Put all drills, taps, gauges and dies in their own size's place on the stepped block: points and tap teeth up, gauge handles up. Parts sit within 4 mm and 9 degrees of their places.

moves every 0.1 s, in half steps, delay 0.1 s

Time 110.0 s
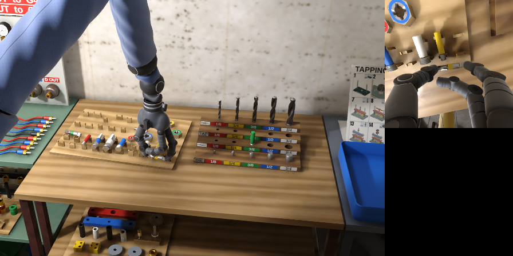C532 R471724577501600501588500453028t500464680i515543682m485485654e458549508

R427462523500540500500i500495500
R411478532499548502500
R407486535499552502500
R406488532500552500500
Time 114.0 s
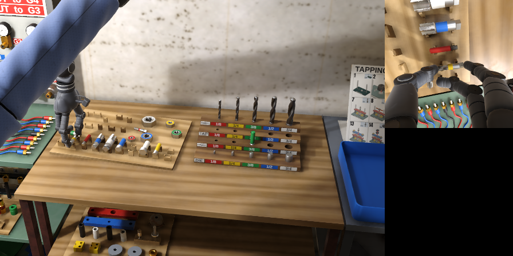C532 R396726607500600497460498408028t500464680i515543683m485485654e451573538

hold
Rt500492500i500503499
Rt500495499i500503499
Rt500497498i500503499
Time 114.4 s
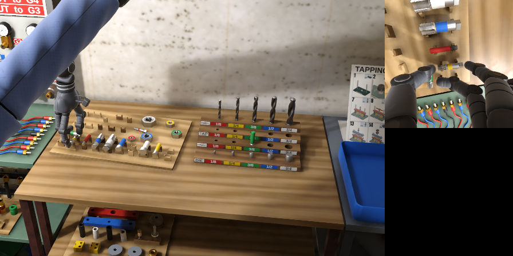C532 R396726607500600497460497408037t500456680i515546682m485485654e451573538

Rt500497498i500503499
Rt500497498i500502499
Rt500499498
Ri500499499
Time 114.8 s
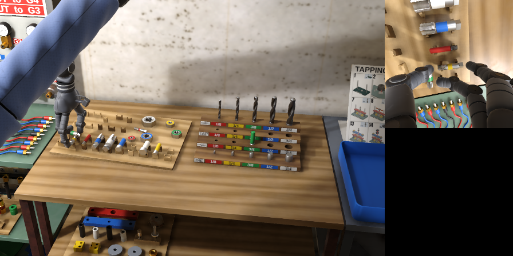C532 R396726607500600497460497408042t500453678i515549681m485485654e451573538

Rt500501499
hold
Ri500498499
hold
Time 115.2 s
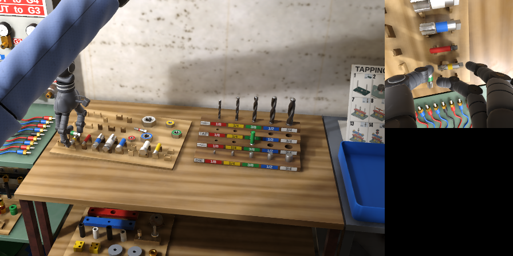C532 R396726607500600497460497408040t500454676i515548680m485485654e451573538

R501484498i500498499
R501470498i500498499
R499456497
R499452497
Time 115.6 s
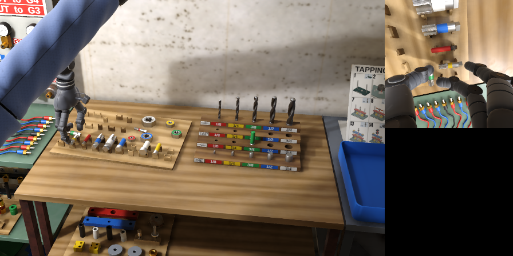C532 R396722607500600497460497408038t500454676i515545678m485485654e451572537

R499458497
R499470497
R501484498
R501492498
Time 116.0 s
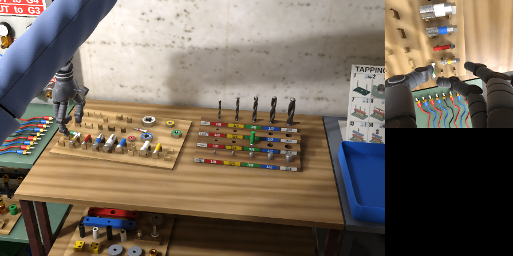C532 R396715607500600497460498408038t500454676i515544678m485485654e451567534

hold
hold
hold
hold
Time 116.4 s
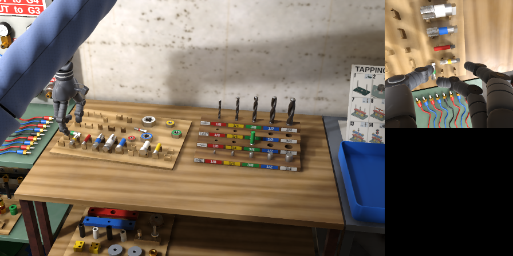C532 R396715607500600497460497408038t500454676i515544678m485485654e451567534

R498498493500486500500t500504500i500496500m500532523
R495500490501470498500t500512500i500488500m500536524e479490509
R494500487503452499500i500488500e474482507
R491500484502440501500t500512500i500488499e474482505
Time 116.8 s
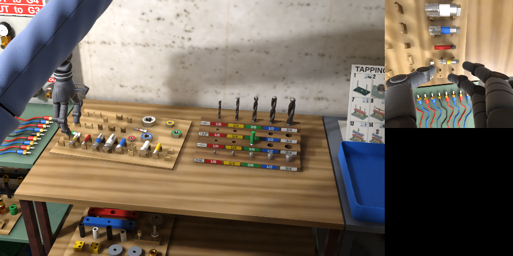C532 R396715606501600498475498403042t500461676i515537678m485513675e449565534

R493502484497432501500t500512500i500487500e471484508
R494504487496430500500t500511500i500489500e462484515
R494504493492432499500t500502500i500498500m500499500
R493504497489434496500t500502500i500497500m500501501
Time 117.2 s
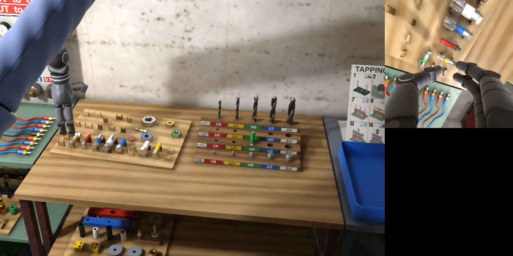C532 R394716604503600496525496403025t500475676i515524678m485521678e442560535

R494504500486436492500t500502499i500498499m500499500
R493504502485440490500t500507498i500494499m500496499
R493504506483444487500t500501500i500499500m500499500e416508547
R495506507484450485500t500503499i500497499m500498499e436528548
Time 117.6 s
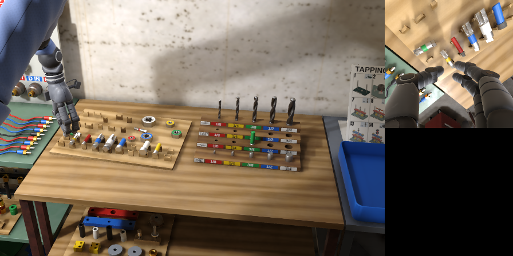C532 R393718605513598488565483426019t500478675i515521677m485519677e424555542

R497506507485456483500t500499502i500501501m500503501e450538547
R497504507488460482500t500499501e454540547
R495504507490462481500e457542544
R495502507492466482500m500501500e461540539
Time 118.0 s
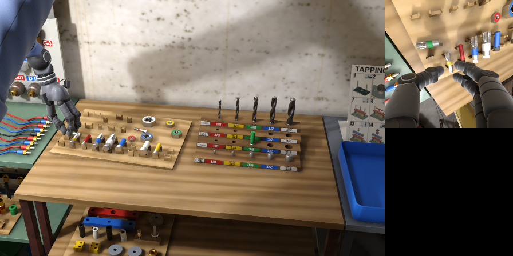C532 R393719607529594484582467453021t500478677i515521678m485521678e413561550

R495502507492468482500e458538535
R496502505494470483500e457532533
R497502503496474483500e466530528
R499502502498480489500
